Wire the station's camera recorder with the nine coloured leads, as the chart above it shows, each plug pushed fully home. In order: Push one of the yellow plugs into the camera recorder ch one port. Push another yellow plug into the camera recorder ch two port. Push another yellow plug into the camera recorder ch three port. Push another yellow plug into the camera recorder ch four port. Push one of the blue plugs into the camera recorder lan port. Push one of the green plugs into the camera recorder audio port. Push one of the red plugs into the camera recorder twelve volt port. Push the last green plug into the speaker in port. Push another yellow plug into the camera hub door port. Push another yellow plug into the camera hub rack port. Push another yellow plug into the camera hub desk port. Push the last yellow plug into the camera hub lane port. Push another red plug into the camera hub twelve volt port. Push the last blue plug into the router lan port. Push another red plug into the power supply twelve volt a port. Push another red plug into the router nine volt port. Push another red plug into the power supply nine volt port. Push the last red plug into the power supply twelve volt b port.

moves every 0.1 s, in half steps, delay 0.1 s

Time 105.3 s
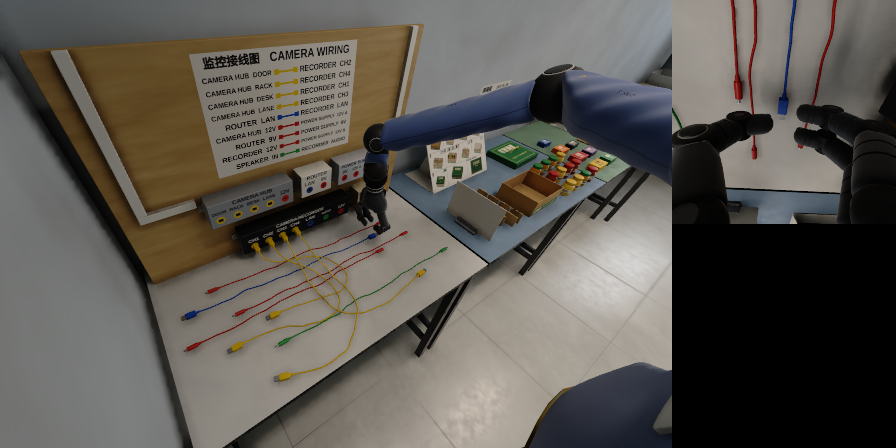C542 R547687457510599507442500581024t500476658i515523660m485523660e629551422

R500556496500510500500
R501554498500508500500
R501542498
R500528496502502501500
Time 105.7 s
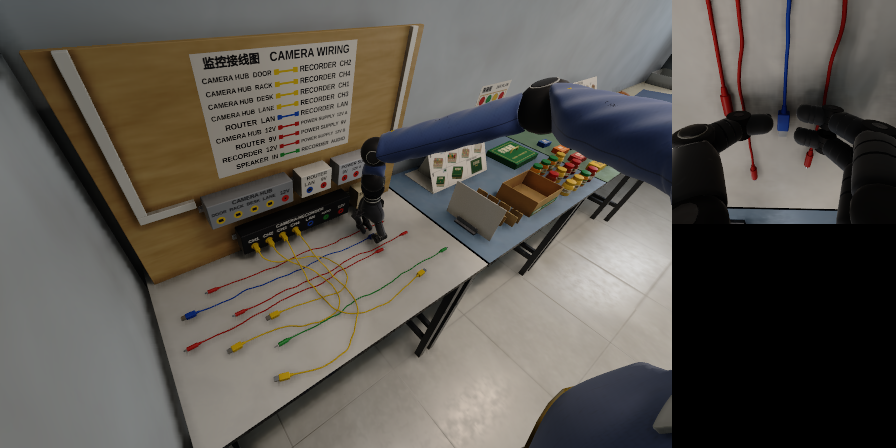C542 R547699457511599506447501585024t500476658i515523660m485523660e626557421

R501510498e492508498
R502502496e494504499
Re496502500
hold
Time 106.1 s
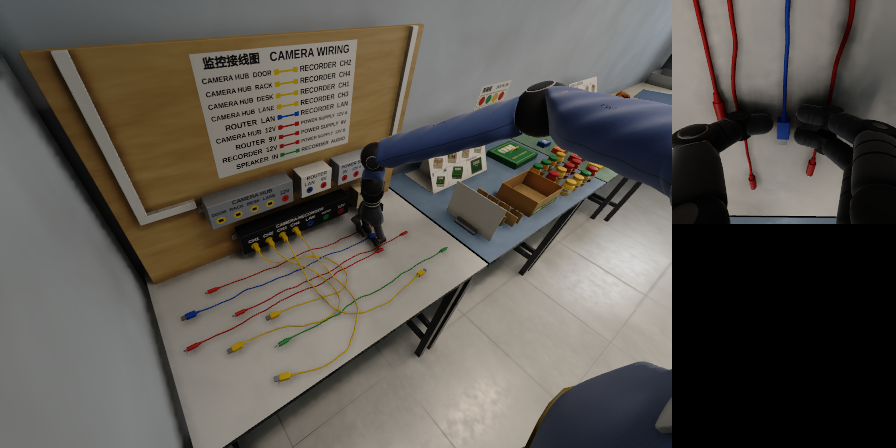C542 R547702457511599507447500585024t500476658i515523660m485523660e624559421

hold
Rt500504500i500496500m500496500
R499498497i500495500m500495500
Rt500504500i500495500
Rt500503500i500495500m500495500
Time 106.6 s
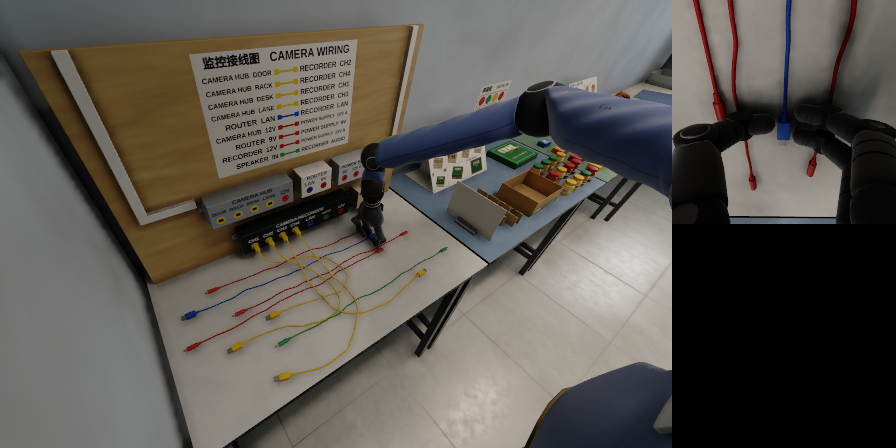C542 R547702457510599507447500585019t500479658i515520660m485520660e624559421

Rt500503500i500495500m500495500
Rt500503500i500495500m500495500
Rt500498500i500495500m500501500
Ri500495500
